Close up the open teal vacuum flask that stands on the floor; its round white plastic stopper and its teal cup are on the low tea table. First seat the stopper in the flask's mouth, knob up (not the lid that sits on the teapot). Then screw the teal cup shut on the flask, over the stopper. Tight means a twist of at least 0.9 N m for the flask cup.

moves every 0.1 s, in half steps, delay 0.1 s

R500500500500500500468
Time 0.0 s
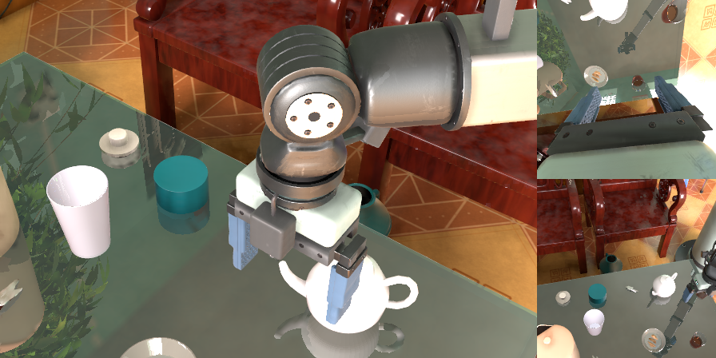C543 R508626350500600500581500442094e533567352

R493500510
R484500526
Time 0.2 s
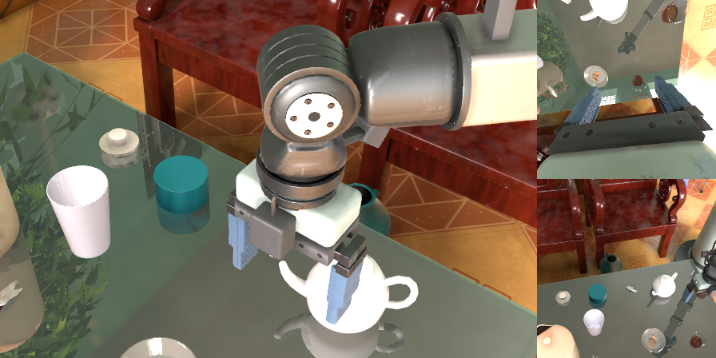C543 R508626350500600500581500442094e533567352

R470500550
R458500572
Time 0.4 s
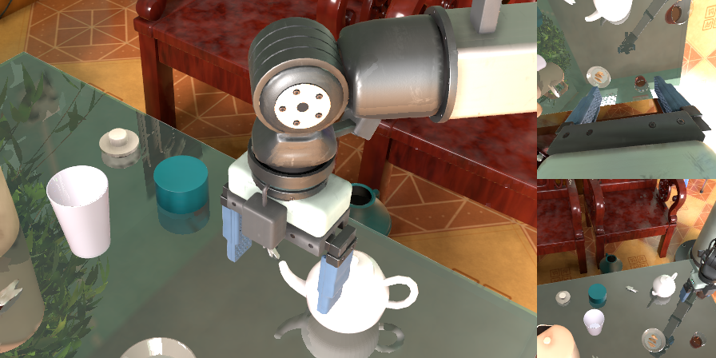C543 R505626354500600500581500441088e531567354

R449500583
R443500592
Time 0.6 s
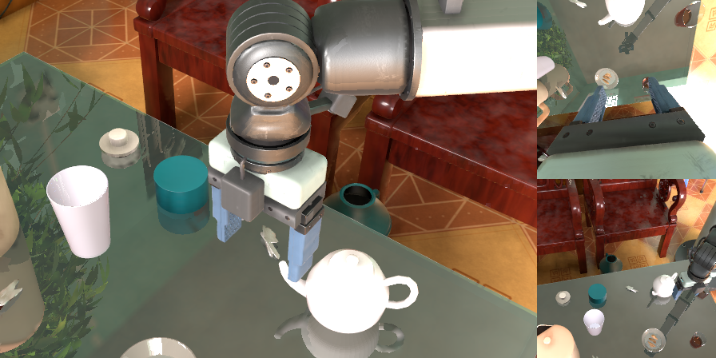C543 R500626362500600500581500442070e526567361

R443500594
R442500596
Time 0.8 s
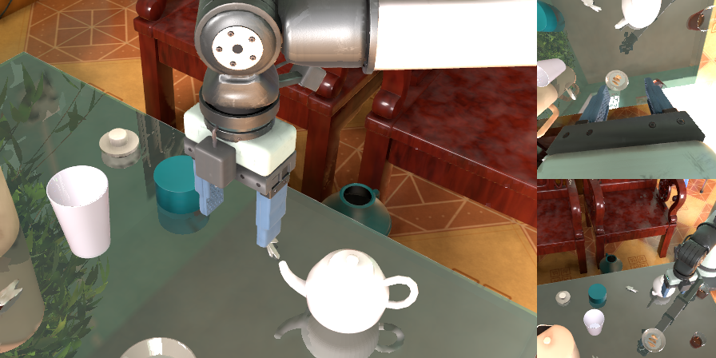C543 R494626373500600500581500441062e520567370

R443502594
R443504594
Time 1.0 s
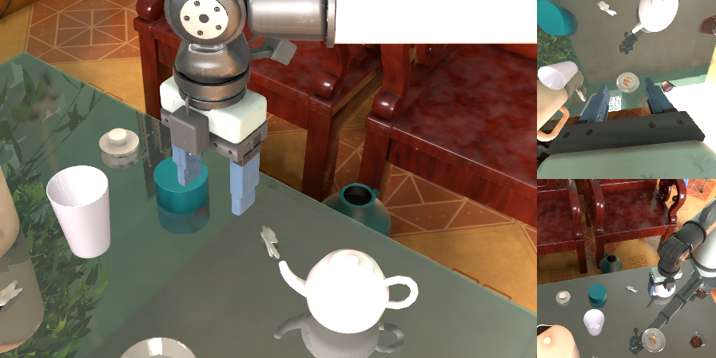C543 R487626383500600500581500442062e514567379

R445504593
R442506593
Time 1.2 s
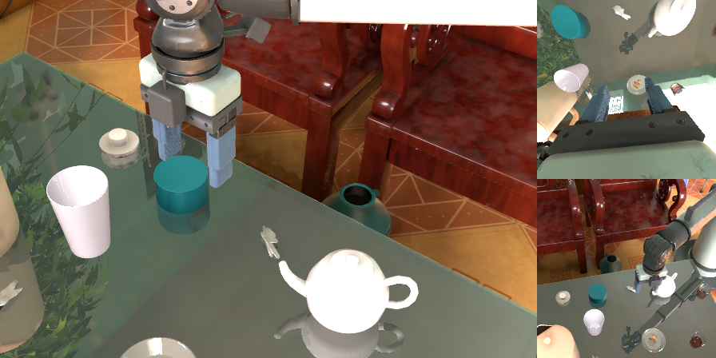C543 R481627394500600500581500442062e507567388

R443508592
R443510594
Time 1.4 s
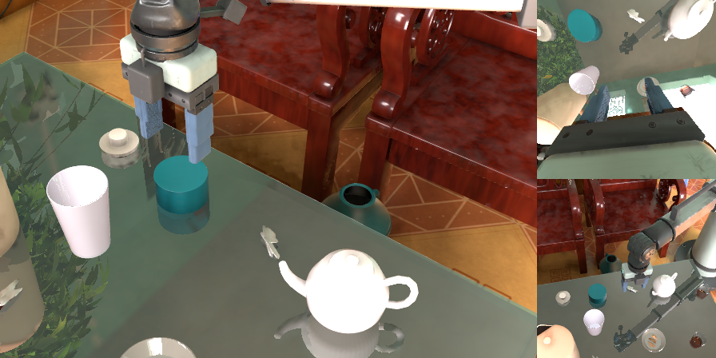C543 R475627404500600500581500442062e501568397

R443512594
R443516592
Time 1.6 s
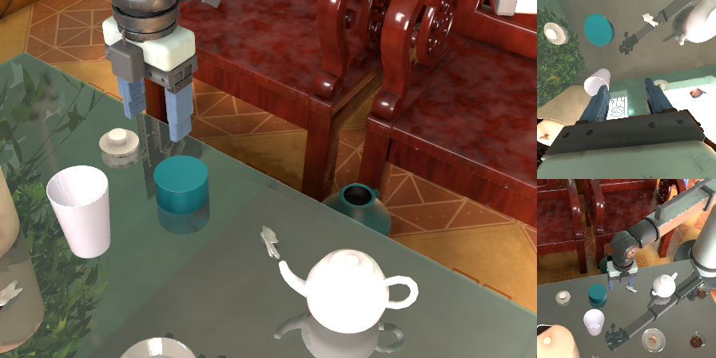C543 R468628414500600500581500442062e494569407

R443520594
R443524594
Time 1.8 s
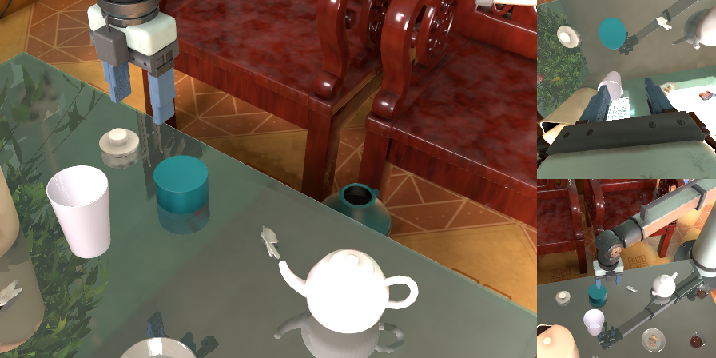C543 R462630424500600500581500442062e488570416

R445530590
R446534586
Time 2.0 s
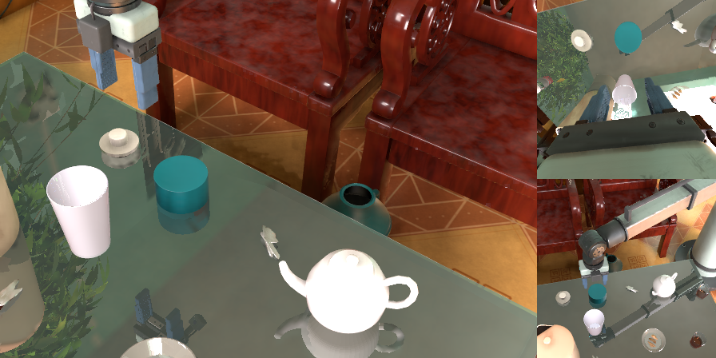C543 R456633434500600500581500442062e481573426

R448542588
R449552583
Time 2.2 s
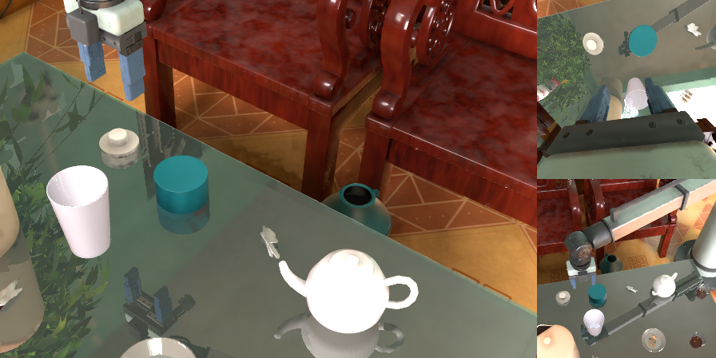C543 R450637444500600500581500442062e475576434

R454564576
R460576568
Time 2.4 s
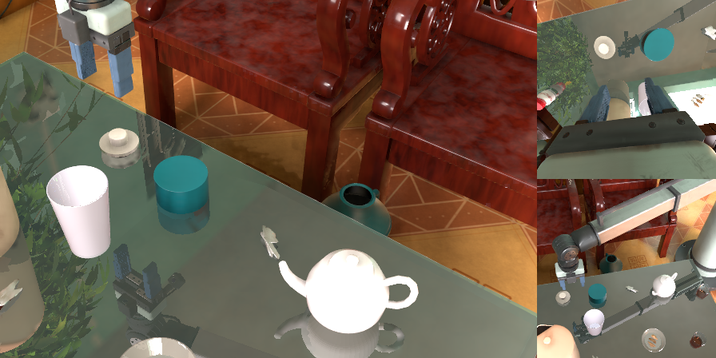C543 R444643453500600500581500442062e469582443

R467588556
R478594538
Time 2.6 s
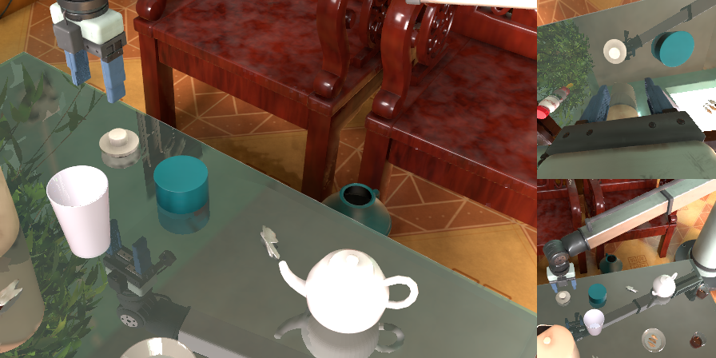C543 R440653460500600500581500441062e464589450

R485588519
R496572507
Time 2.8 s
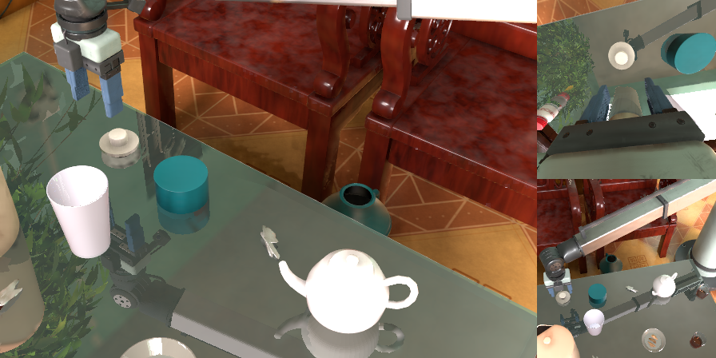C543 R438663463500600500581500442062e461599454

R500546503
R500524500
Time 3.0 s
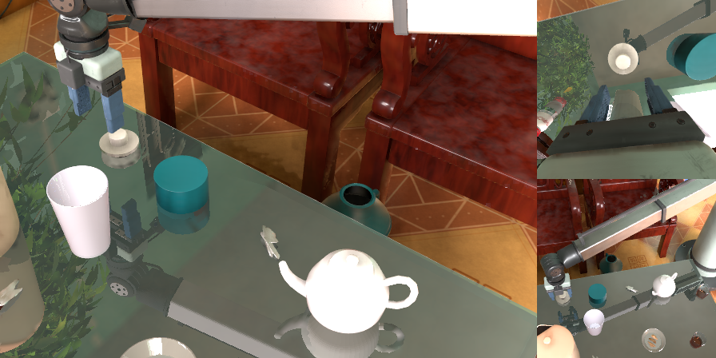C543 R437670464500600500581500442062e460606455

R500510500
hold
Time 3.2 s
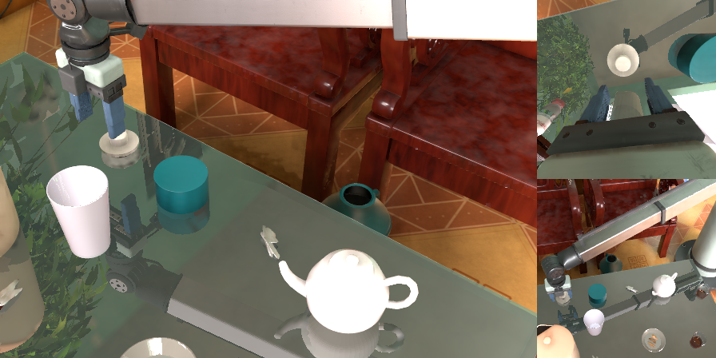C543 R437672464500600500581500442062e460609455

R500500500
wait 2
R505500506
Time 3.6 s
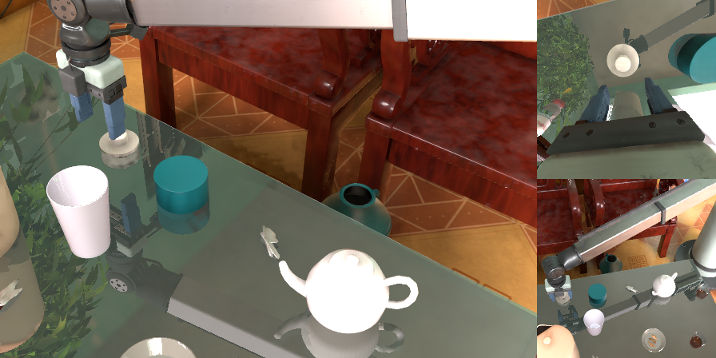C543 R437672464500600500581500442062e460610455

R512500516
R518500525
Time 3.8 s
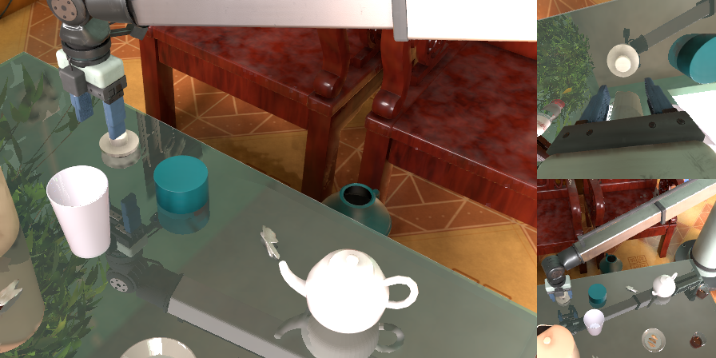C543 R438672464500600500581500441062e461610456

R519500529
R516500523
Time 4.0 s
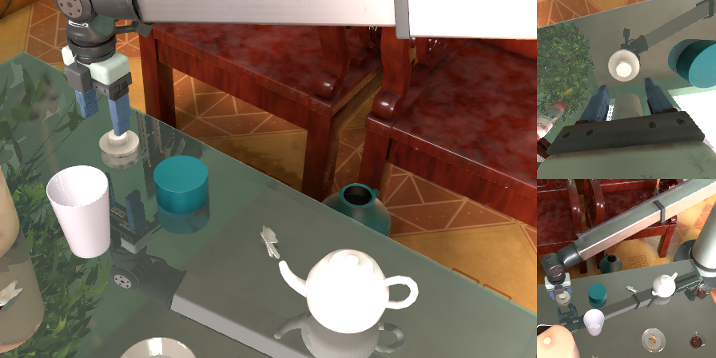C543 R440672467500600500581500441062e462609458

R510500513
hold
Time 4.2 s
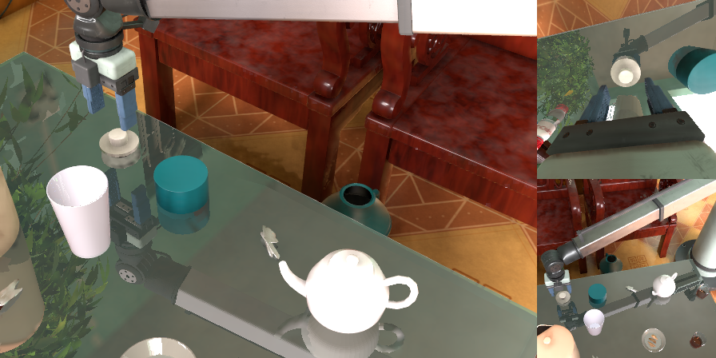C543 R441672470500600500581500441062e464609461

hold
R500500500
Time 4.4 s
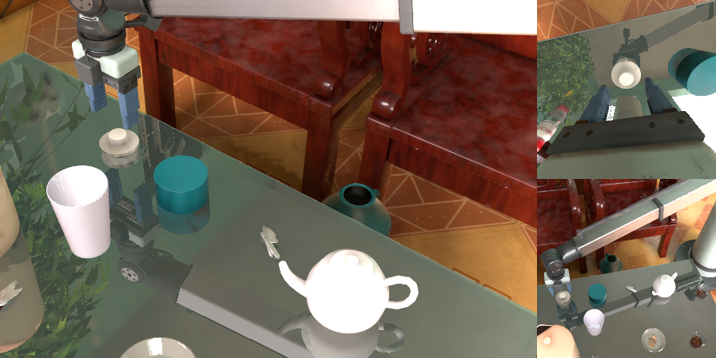C543 R442672470500600500581500442062e465609461

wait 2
R500502500
R500516500
R500530500
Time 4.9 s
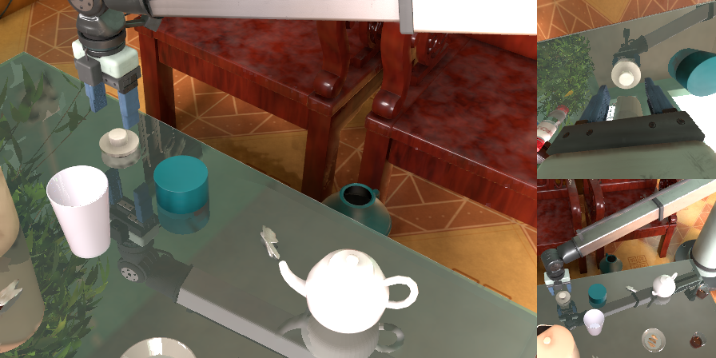C543 R442672470500600500581500441062e465610461

R500542500
R500546500
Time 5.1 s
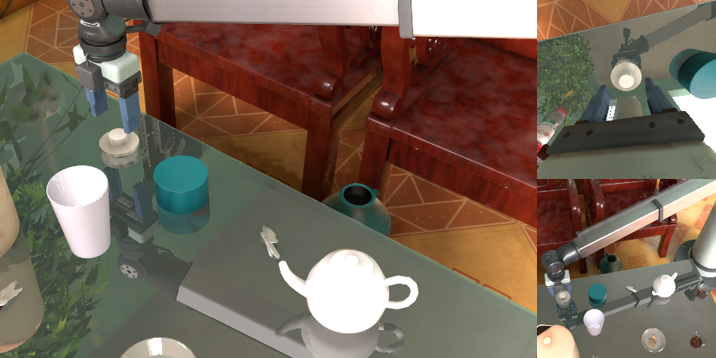C543 R442676471500600500581500442062e465613461

R499540501
R499528501
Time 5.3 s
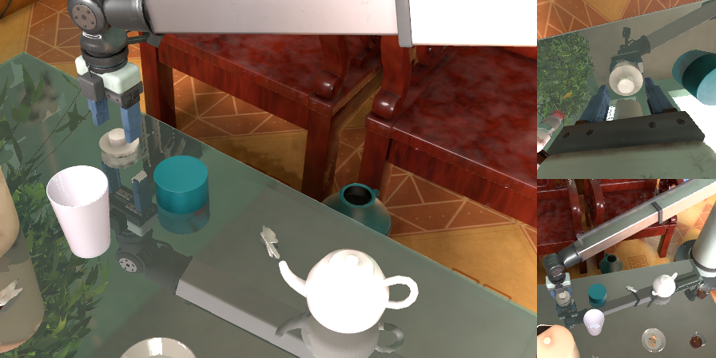C543 R442681470500600500581500442062e464617461

R500516500
hold
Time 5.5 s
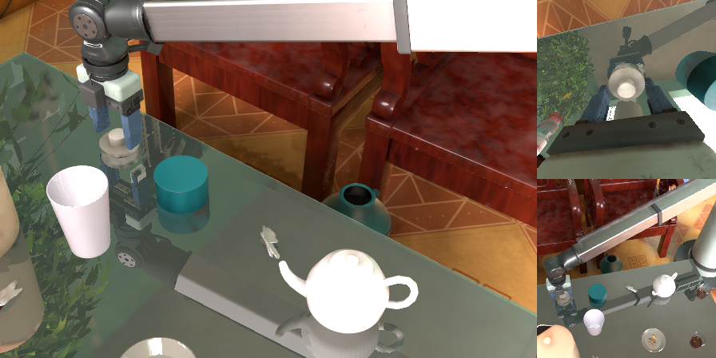C543 R442684471500600500581500442062e464620462

hold
R500500500500500500460
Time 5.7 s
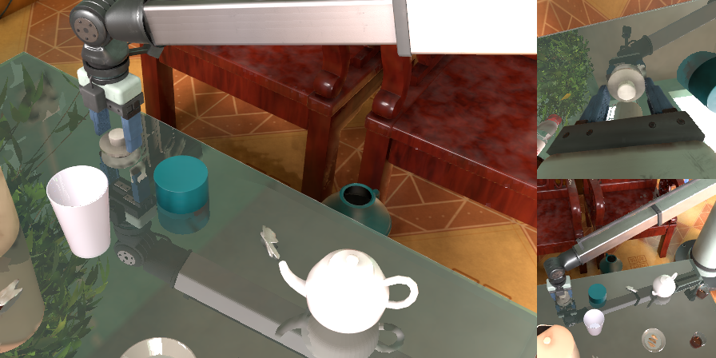C543 R442685471500600500581500442062e464621462

R500500500500500500460
R500500500500500500460
hold
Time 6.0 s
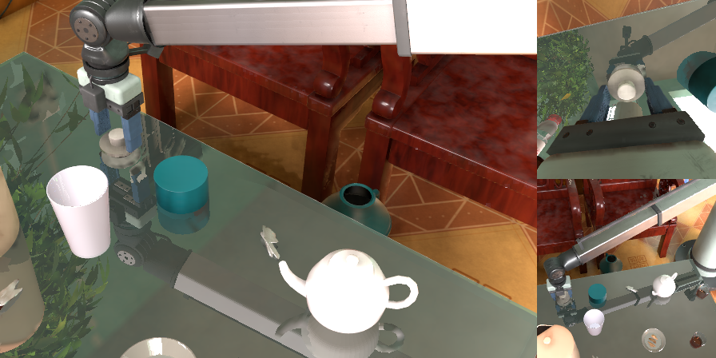C543 R442685471500600500581500442057e464621462

R500500500500500500460
R500500500500500500460
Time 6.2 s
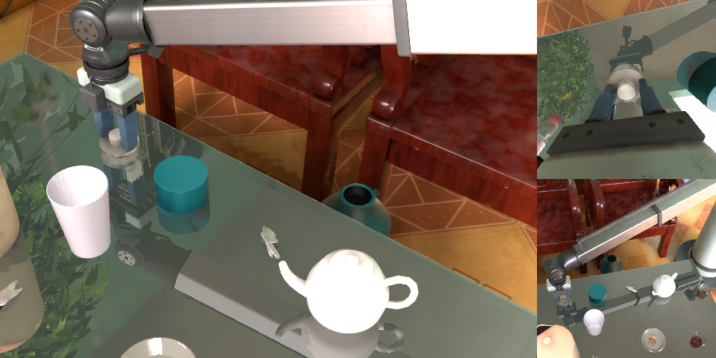C543 R442685471500600500581500442039e464621462

R500500500500500500466
hold
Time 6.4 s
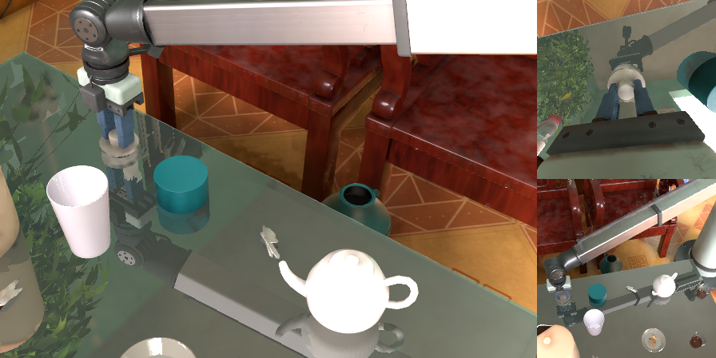C543 R442685471500600500581500442027e464621462

hold
hold
R501482499
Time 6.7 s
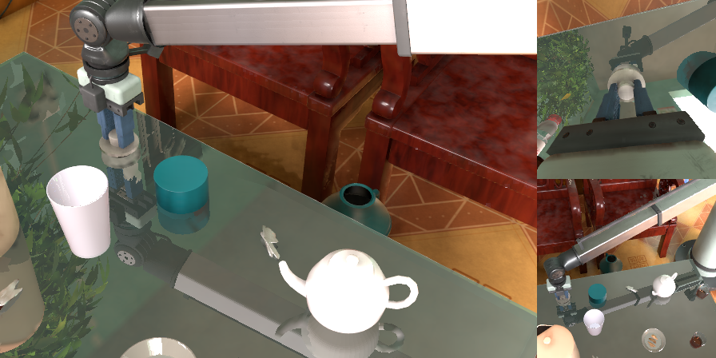C543 R442685471500600500581500442027e464621462

R506462500500498500500
R531444504500494500500
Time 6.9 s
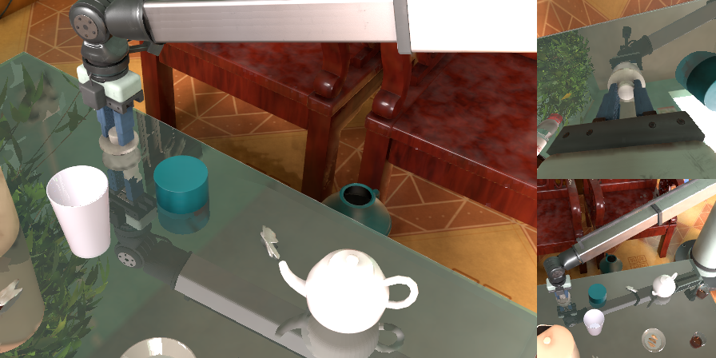C543 R442682471500600500581500442027e464620461

R559440507500492500500
R585446508500490500500
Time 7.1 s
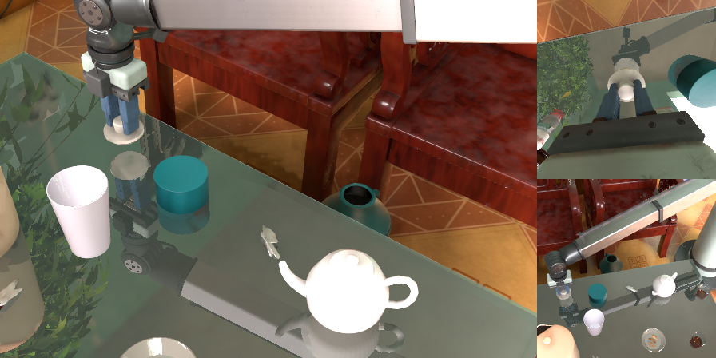C543 R447676471500600500583500444027e467615462

R597468510500490500500
R609478513500490500500
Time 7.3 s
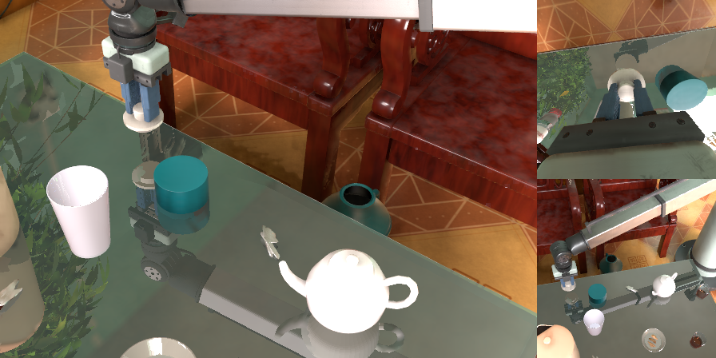C543 R456671472500600500585500447027e476609462

R607486512500490500500
R609490513500490500500
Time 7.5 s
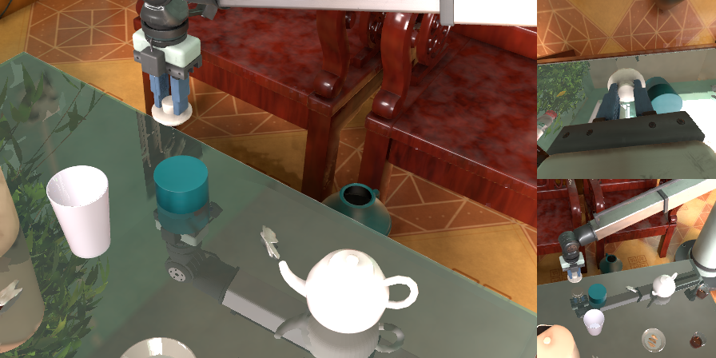C543 R468669474499600500587501450027e487606463

R607494512499490499500
R607498512500490497500
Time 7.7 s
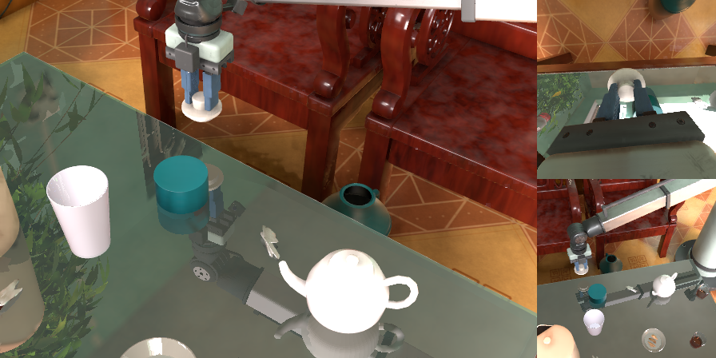C543 R480668475499600500589501454027e500605464

R610500515501490499500
R604502512500490500500
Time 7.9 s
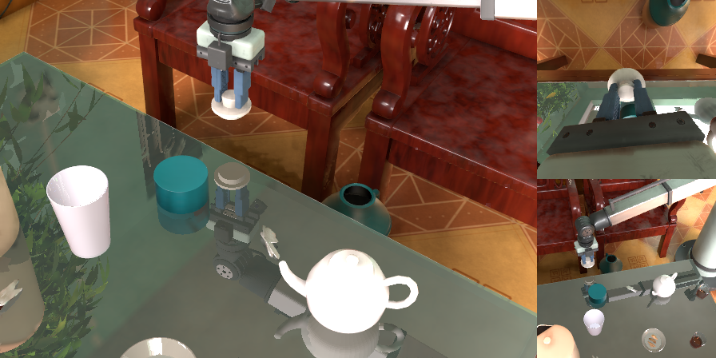C543 R492668477500600500590500457027e511604465

R606506513500490500500
R609514513500488500500
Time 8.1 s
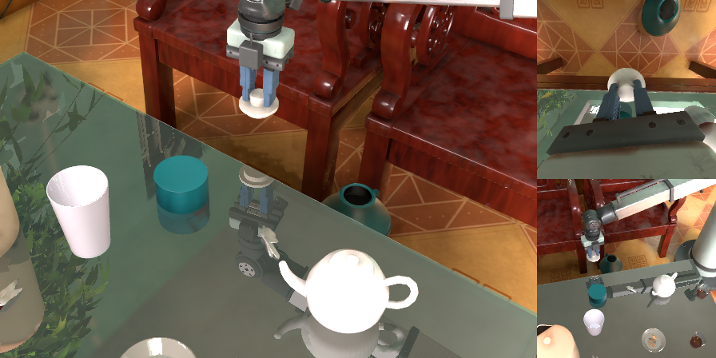C543 R504668478500600500592500461027e522604466

R604524512500488500500
R602534509500490500500
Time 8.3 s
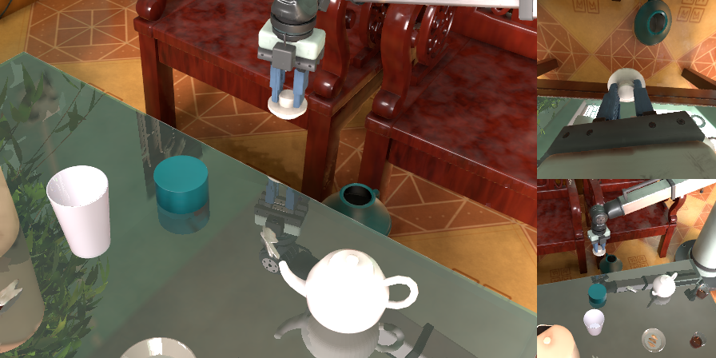C543 R516670480499600500594500465027e534605467

R599544512501490499500
R590560511501488499500
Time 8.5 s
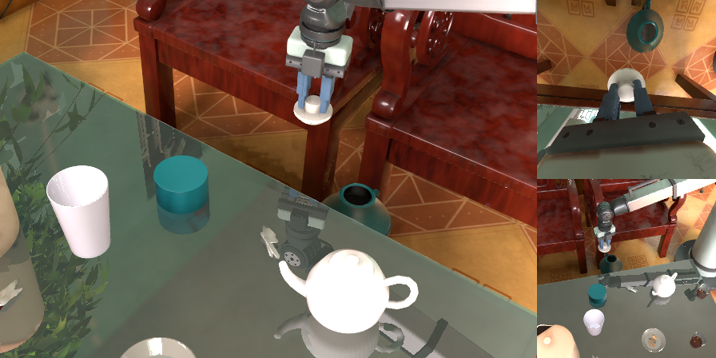C543 R527674481499600500595501469027e544608468

R578570509500488500500
R563584506499490499500
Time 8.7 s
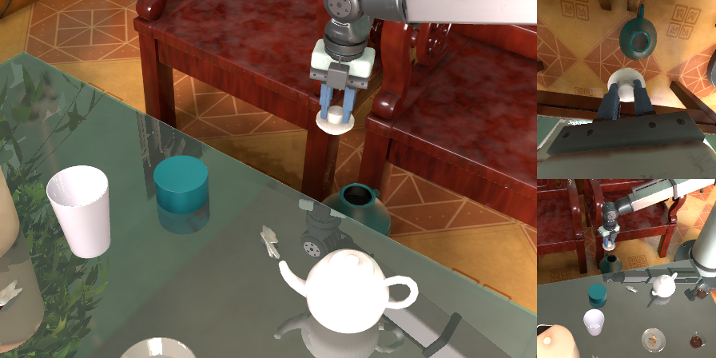C543 R536681482500600500596500473027e554614468

R549594506500492500500
R534600504500492500500
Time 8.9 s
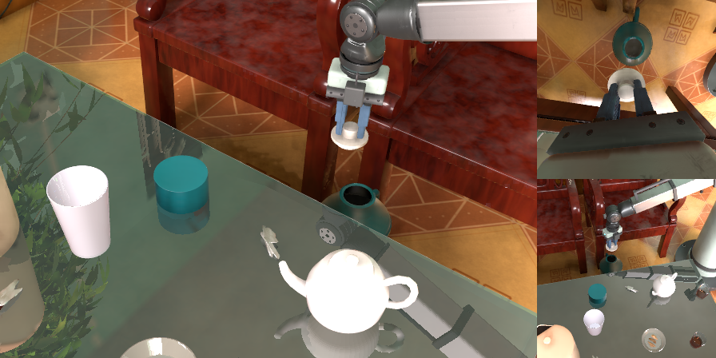C543 R542691483500600500597500477027e560622469

R521600502500494500500
R510582502501496499500
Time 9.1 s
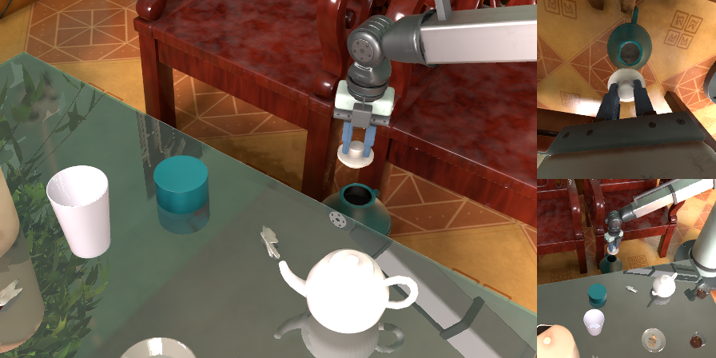C543 R546702483500600500598500479027e564632470

R504562502
R500536500500498500500
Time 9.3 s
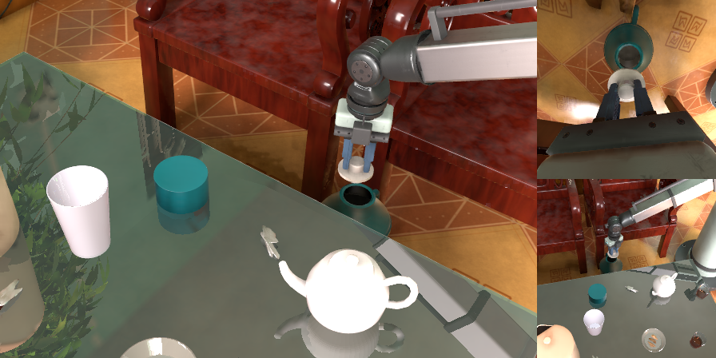C543 R547711483500600500598500481027e564640470

R500516500
R500504500
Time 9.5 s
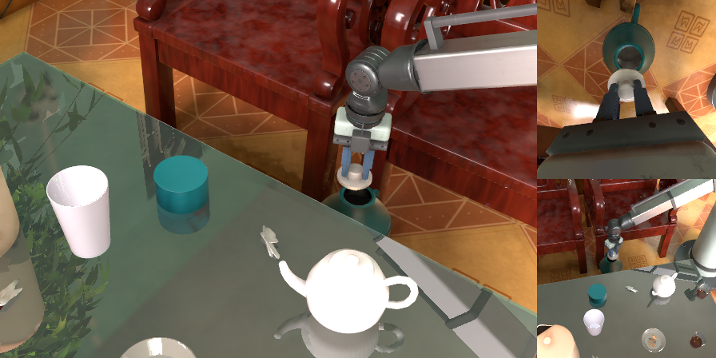C543 R547714483500600500598500481027e564645470

hold
hold
R508504512
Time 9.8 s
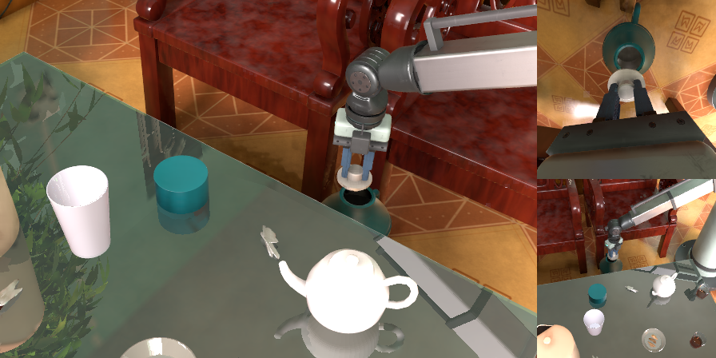C543 R547714483500600500598500481027e564645470

R516512523
R519532529
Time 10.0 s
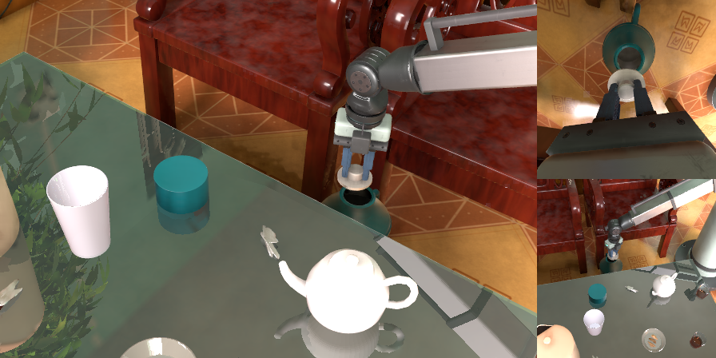C543 R547715484500600500598500481027e565645471

R518550527
R512558516
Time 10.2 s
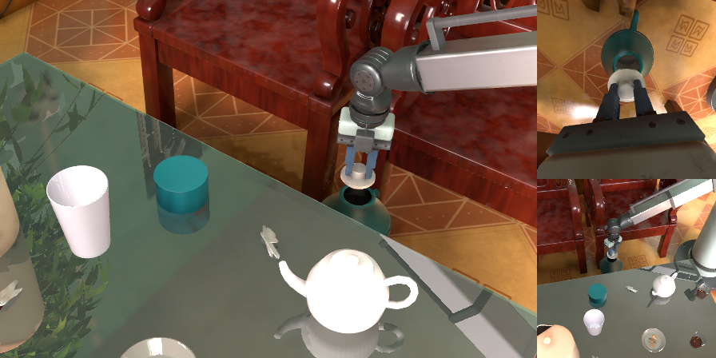C543 R549718487500600500598500481027e566648474

R504554504
R500542500
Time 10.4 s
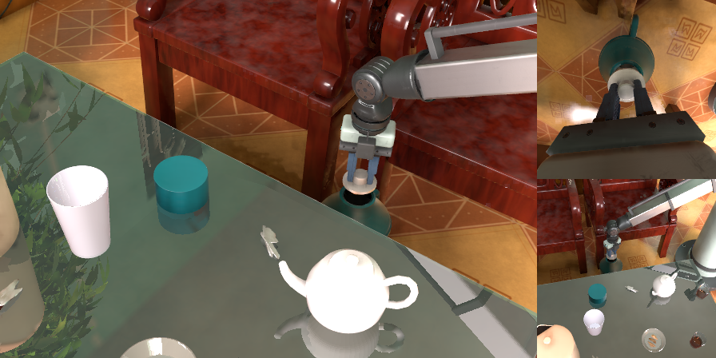C543 R551724489500600500598500481027e567654476

R500528500
R500522500
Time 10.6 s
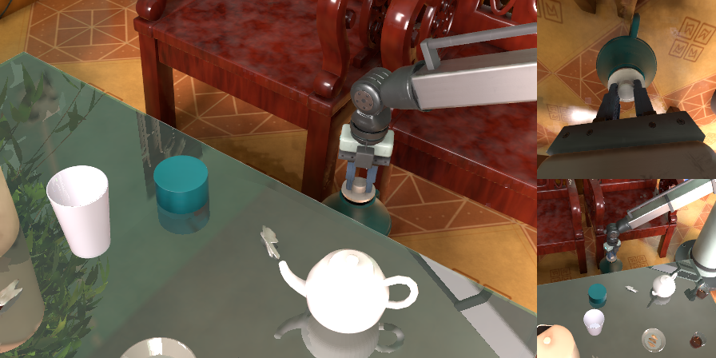C543 R551729490500600500598500481027e567659476

R500520500
R500512500
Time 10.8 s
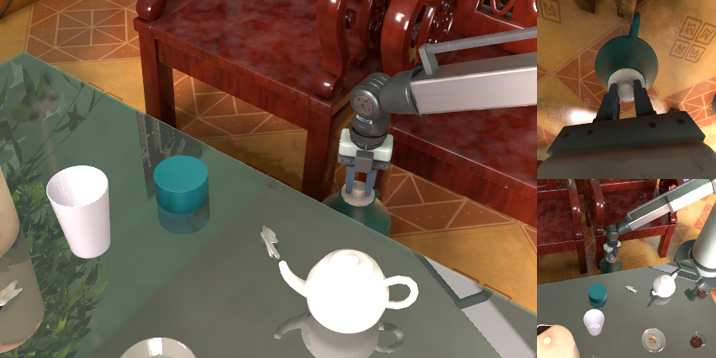C543 R551732490500600500598500481027e567661476

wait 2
R500506500500500500513
R500504500500500500520
R500502500
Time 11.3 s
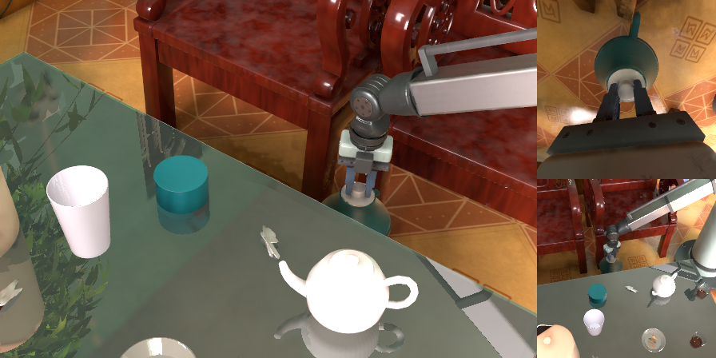C543 R551732490500600500598500481027e567661476

hold
hold
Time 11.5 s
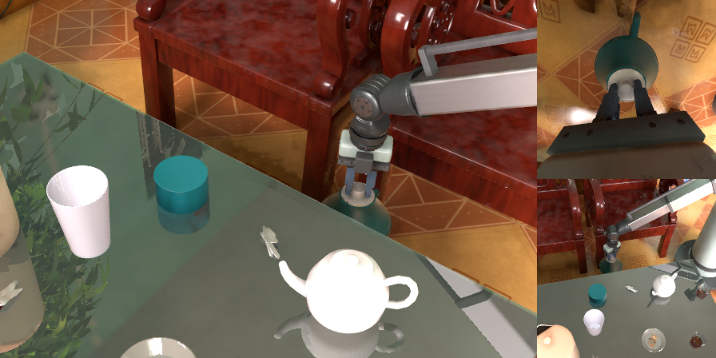C543 R551732490500600500598500481032e567661476

hold
hold
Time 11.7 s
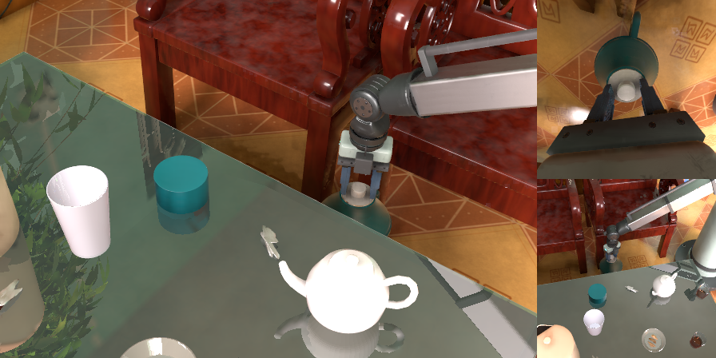C543 R551732490500600500598500481047e567661476

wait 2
R500482500
R500458500500500500540
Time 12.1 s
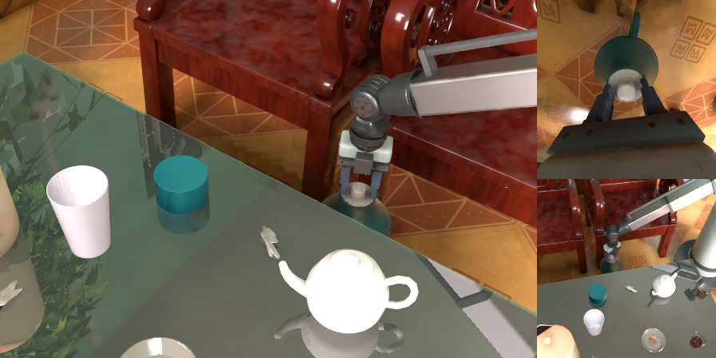C543 R551732490500600500598500481047e567661476

R500430500500500500540
R500408500500500500540
